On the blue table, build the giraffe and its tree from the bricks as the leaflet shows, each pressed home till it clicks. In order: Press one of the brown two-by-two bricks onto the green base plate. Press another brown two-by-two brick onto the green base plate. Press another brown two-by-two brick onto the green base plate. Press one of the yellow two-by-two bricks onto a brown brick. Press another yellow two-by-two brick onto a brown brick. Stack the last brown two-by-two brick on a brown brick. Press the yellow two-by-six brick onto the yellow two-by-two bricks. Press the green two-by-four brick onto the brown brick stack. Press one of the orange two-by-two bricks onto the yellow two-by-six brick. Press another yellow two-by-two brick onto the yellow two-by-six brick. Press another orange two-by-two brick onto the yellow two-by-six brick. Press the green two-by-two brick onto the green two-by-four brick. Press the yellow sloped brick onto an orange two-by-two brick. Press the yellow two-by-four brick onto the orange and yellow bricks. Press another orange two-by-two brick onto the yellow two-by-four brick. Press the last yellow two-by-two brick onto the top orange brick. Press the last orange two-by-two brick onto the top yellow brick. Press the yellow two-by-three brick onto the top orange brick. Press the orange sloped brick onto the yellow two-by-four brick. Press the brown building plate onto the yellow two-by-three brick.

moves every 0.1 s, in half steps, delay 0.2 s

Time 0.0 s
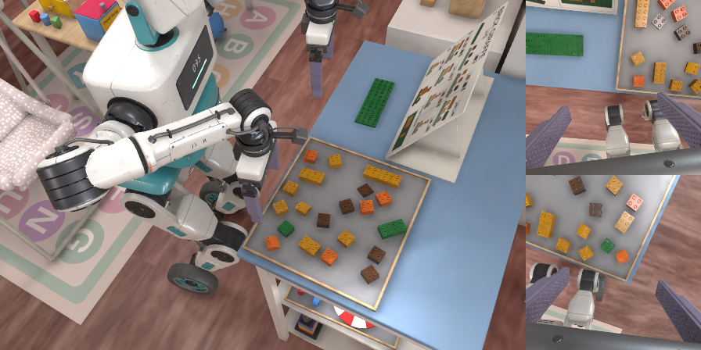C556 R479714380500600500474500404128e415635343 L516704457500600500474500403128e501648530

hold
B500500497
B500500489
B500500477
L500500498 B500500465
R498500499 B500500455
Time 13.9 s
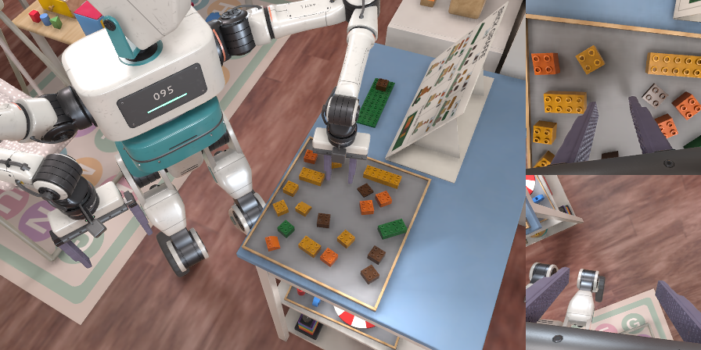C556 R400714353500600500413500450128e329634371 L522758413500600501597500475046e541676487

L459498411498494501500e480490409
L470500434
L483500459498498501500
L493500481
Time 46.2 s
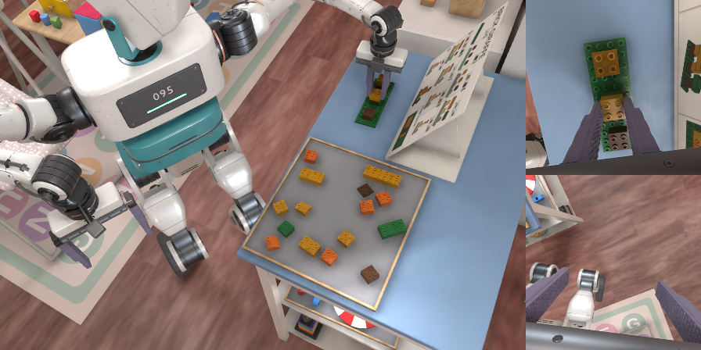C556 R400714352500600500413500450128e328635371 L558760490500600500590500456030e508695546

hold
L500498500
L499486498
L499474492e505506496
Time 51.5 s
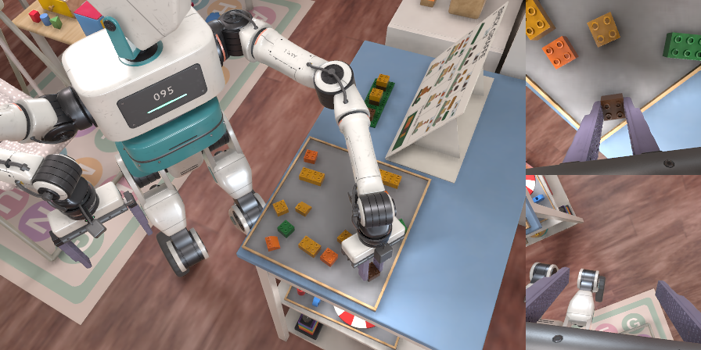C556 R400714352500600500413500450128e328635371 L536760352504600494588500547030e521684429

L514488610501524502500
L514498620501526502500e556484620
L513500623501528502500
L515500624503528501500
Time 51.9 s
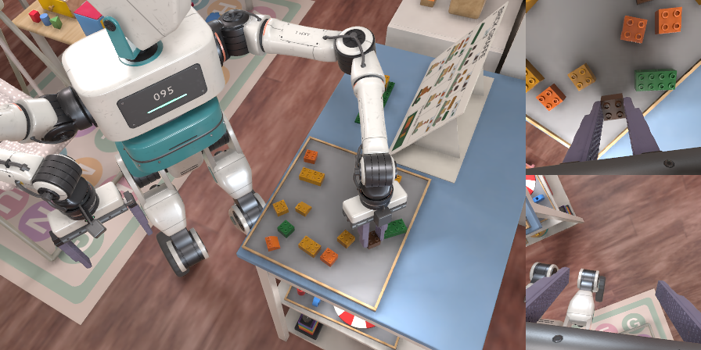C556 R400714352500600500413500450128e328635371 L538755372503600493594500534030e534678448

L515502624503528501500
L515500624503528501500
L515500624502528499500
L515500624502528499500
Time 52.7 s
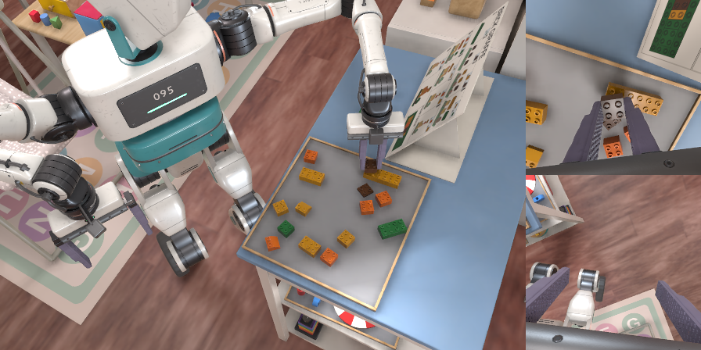C556 R400714352500600500413500450128e328635371 L545755425499600492600500493030e539681502

L515500624502528499500e440534598
L515500622503526501500e437536589
L513500619503526501500e432536578
L514502608503524501500
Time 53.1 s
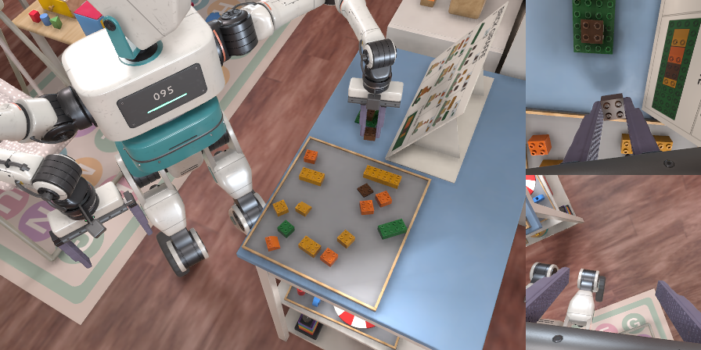C556 R400714353500600500413500450128e328635371 L548754452498600492596499472030e528688526

L511502590502520499500
L507508559502512499500
L504514528502506499500
L503514509
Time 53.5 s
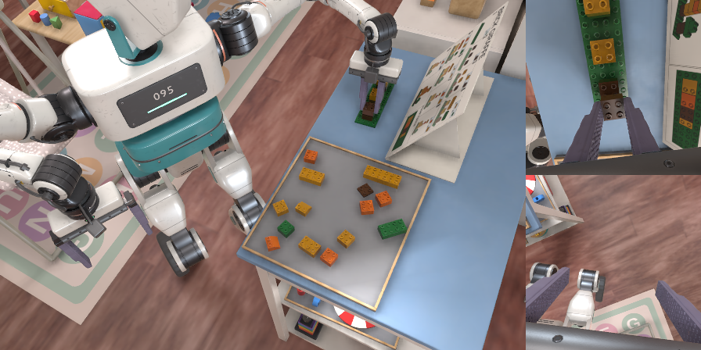C556 R400714353500600500413500450128e328635371 L550755474497600493590500457030e514694541

L503510501
hold
L500500500
hold
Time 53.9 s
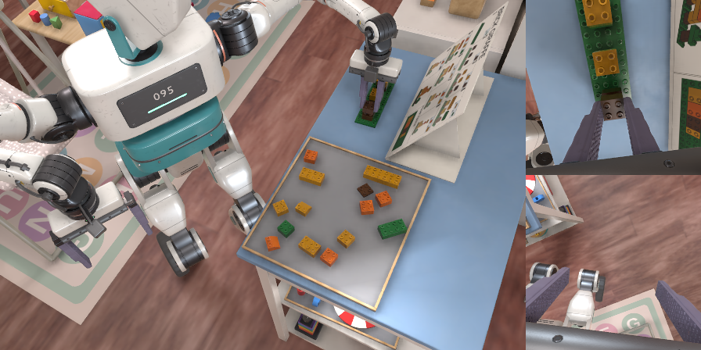C556 R400714352500600500413500450128e328635371 L551757475497600494590500456030e512694543

hold
L500504500
L500510500
L500512500
L500512500
L500514500
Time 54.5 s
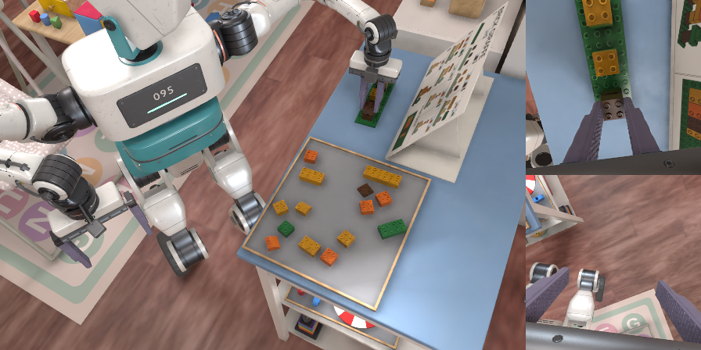C556 R400714352500600500413500450128e328635371 L551758476497600494590500456030e512694543

L498518501
L498518501501500502500
hold
hold
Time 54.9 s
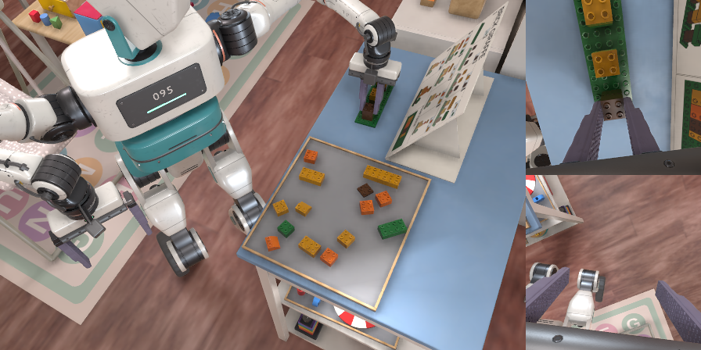C556 R400714352500600500413500450128e328635371 L551760476497600494590499456030e512694543

L500506500e497508503
L500502500500500500516
hold
L500500500
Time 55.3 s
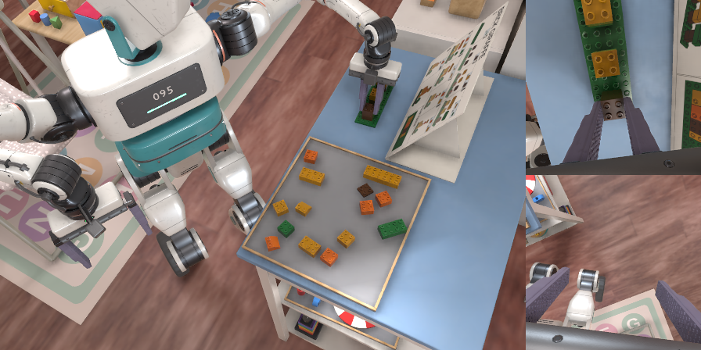C556 R400714352500600500413500450128e328635371 L551760476497600494590500456030e512695543

hold
hold
hold
L500498500
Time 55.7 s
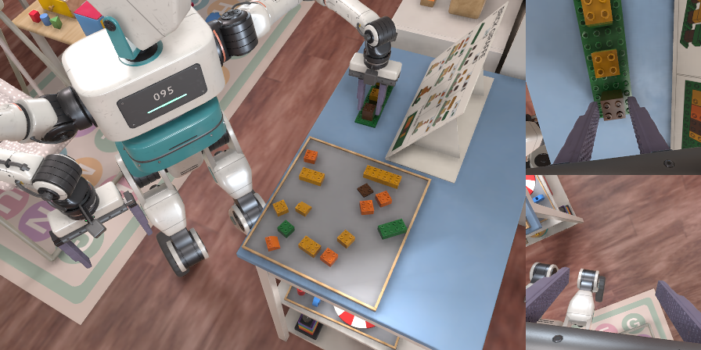C556 R400714352500600500413500450128e328635371 L551760476497600494590500456046e512695543

L500488500
L501474496500504500500
L500466477500518500500
L500468458502534499500
L502484440502548499500
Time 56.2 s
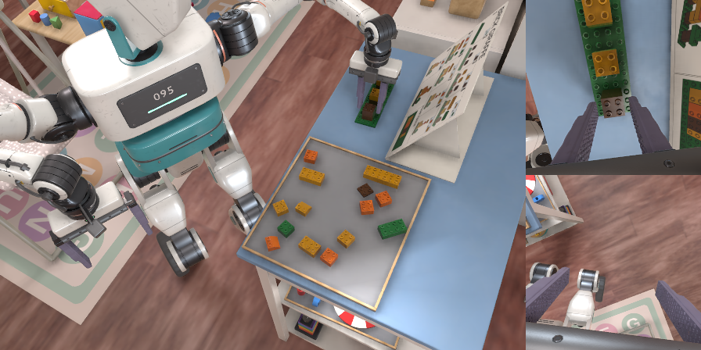C556 R400714353500600500413500450128e328635371 L551757475497600494589500455046e512695543

L503500431502556499500
L503506427501560497500
L501506425501560497500
L501506427501560497500
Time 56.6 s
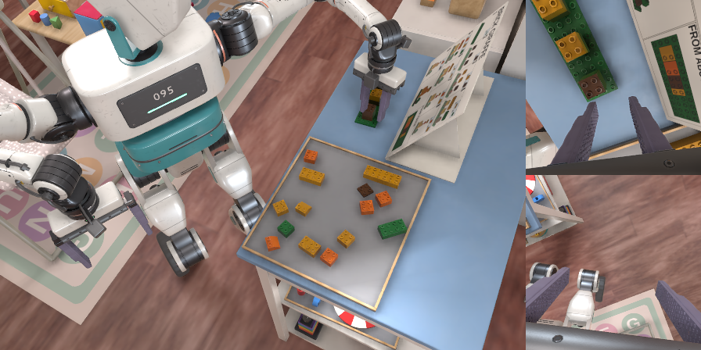C556 R400714352500600500413500450128e328635371 L551753463496600496569500428046e522690534

L503508427501560497500
L503508427499560498500
L502506425499560496500
L502506425499560496500
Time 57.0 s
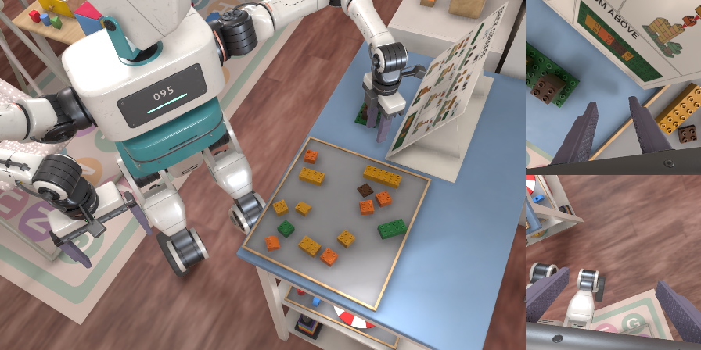C556 R400714352500600500413500450128e328635371 L552755447496600500530501405046e532686520

Re502500499 L503506427499558496500e523480430
L504506428499556496500
L503504433499554496500
L501506451499542498500
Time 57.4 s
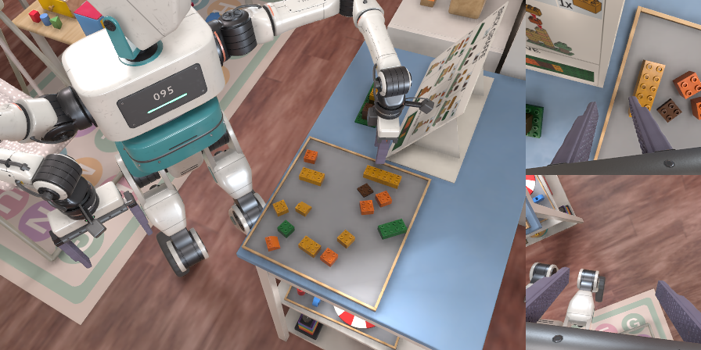C556 R400714352500600500413500450128e329635371 L552756431498600501485500401046e539682504

L501504468497526499500
L501502485
L501500496500502500500
L500500500500500500500
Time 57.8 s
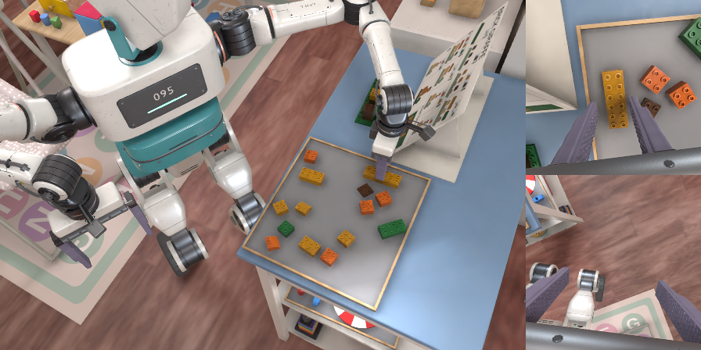C556 R400714352500600500413500450128e329635371 L553757420500600500455500411046e541680493

hold
L501502502
L501514502
L500528500
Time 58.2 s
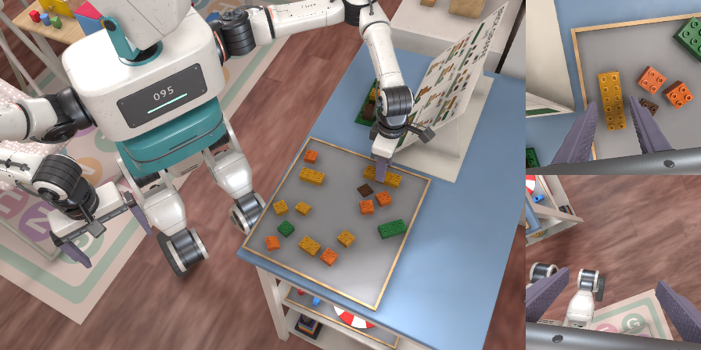C556 R400714352500600500413500450128e328635371 L552757419500600500454500411046e541680493

L500532500
L500528500500500500460
L500518500500500500460
L500508500500500500460
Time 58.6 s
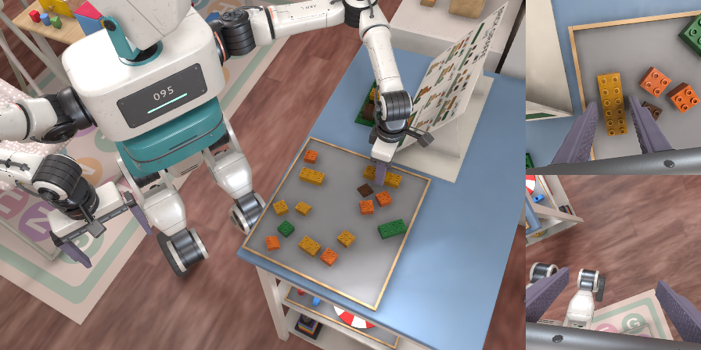C556 R400714352500600500413500450128e328635371 L553762419500600500454500411046e541681492

hold
L500500500500500500469
hold
hold
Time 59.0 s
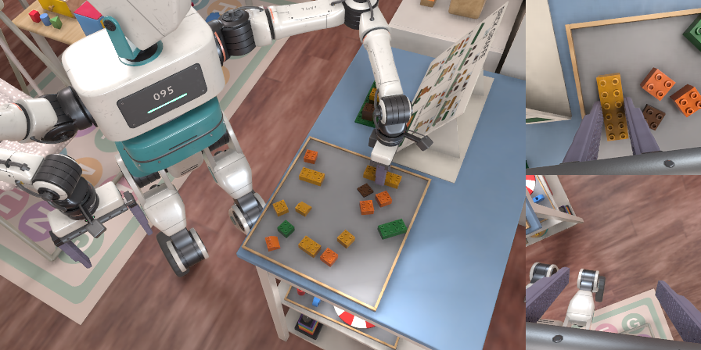C556 R400714352500600500413500450128e328635371 L553765419500600500454500411030e541682492

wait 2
L500486500
L497470503500498500500
L486452520500490500500
L475446541500478500500
L459458568500464500500
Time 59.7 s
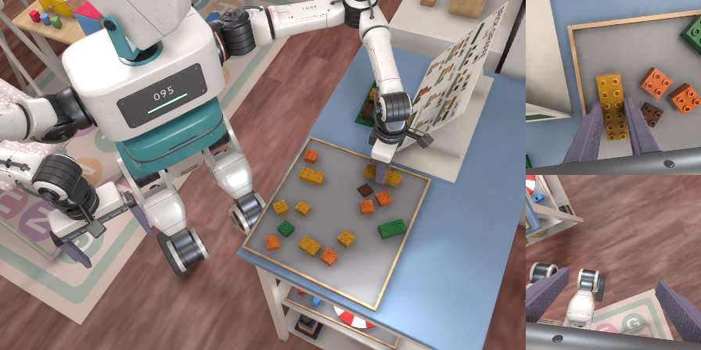C556 R400714352500600500413500450128e328635371 L552762419500600500454500411030e541681493

L445478590501452502500
L446490603501444502500
L456494607501442502500
L475498607501440502500e441532600
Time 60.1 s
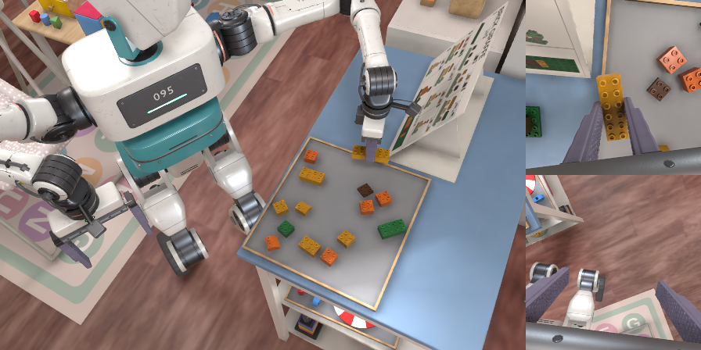C556 R400714352500600500413500450128e328635371 L544753433501600499478500402030e537683509

L494498606503438501500e437538589
L505498607503438501500e429542581
L513498606501440502500
L531496602501440502500
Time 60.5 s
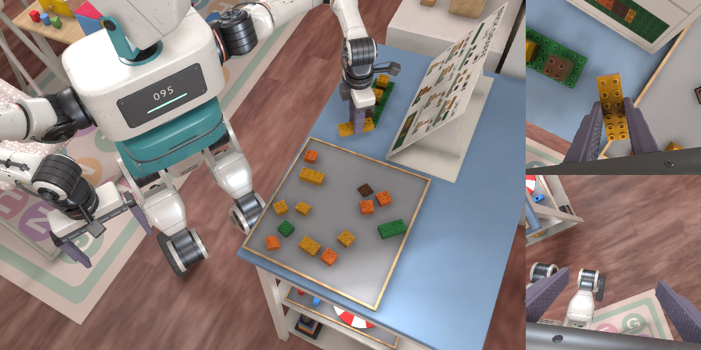C556 R400714353500600500413500450128e328635371 L538752456501600499523499403030e525690531

L547496600503440501500
L564498594503442501500e460492531
L576498587502444499500e477484519
L572496574502452499500e490494508
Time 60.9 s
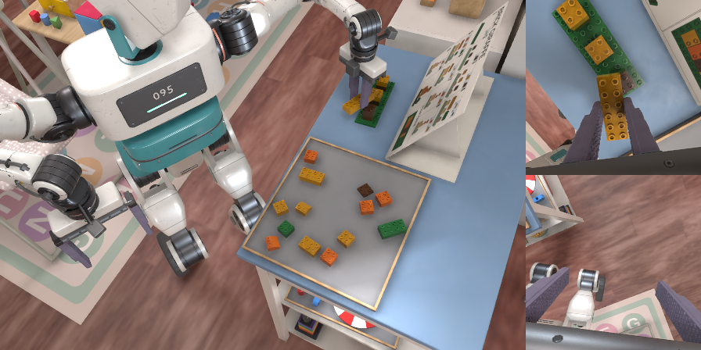C556 R400714352500600500413500450128e328634371 L544751479499600499564500423030e509696544

L559498557501464497500e498498501
L538506535501478497500e498502501
L519514518501488497500
L506514506
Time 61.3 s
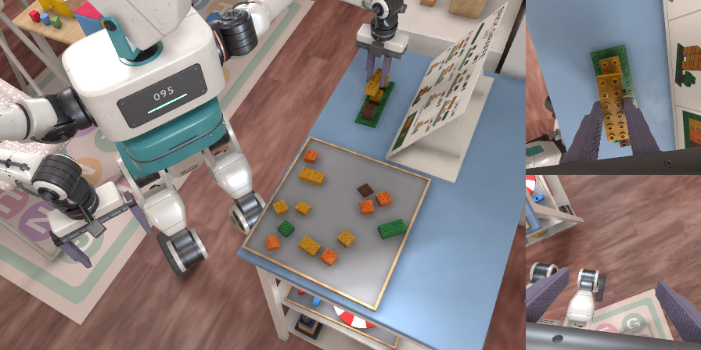C556 R400713352500600500413500450128e328635371 L559750495499600499587500451030e506695547

L503508501
hold
hold
hold
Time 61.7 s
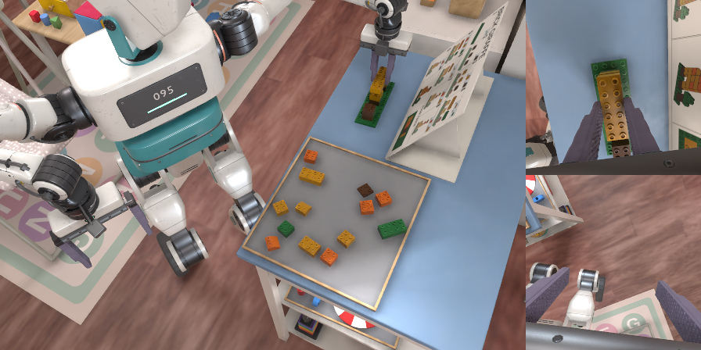C556 R400714352500600500413500450128e328635371 L561753497500600500590500456030e506695547

L499504498
L499510498
L500512500
L501512502
L501512502
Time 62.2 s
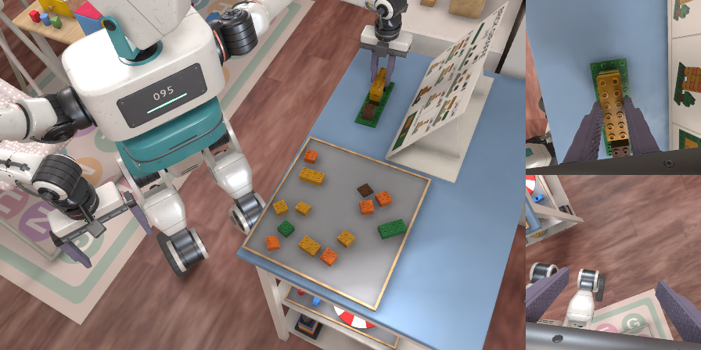C556 R400714352500600500413500450128e328635371 L561754497500600500590500456030e506695547

L498516501501500502500
L498522501
L499526503
hold
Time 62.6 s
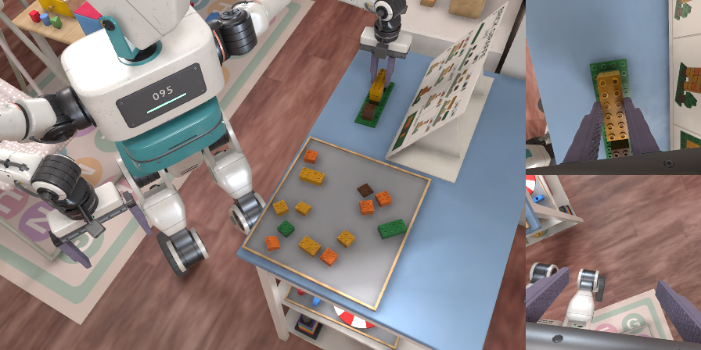C556 R400714352500600500413500450128e328634371 L561755497500600500590500455030e506694547

hold
hold
L498512501
L500502500500500500516
hold
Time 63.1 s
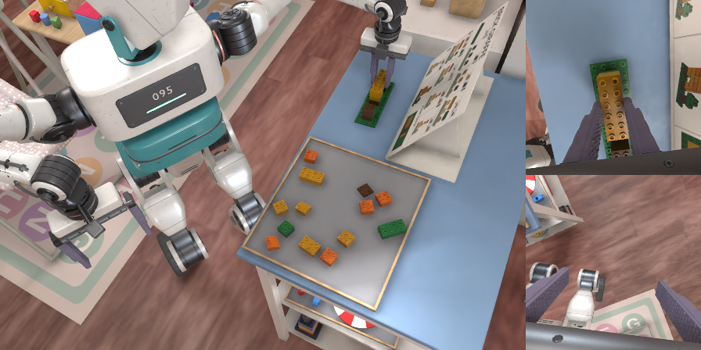C556 R400714352500600500413500450128e328635371 L561755497500600500590500455030e506694547

L500500500
hold
L500496500
L499486498
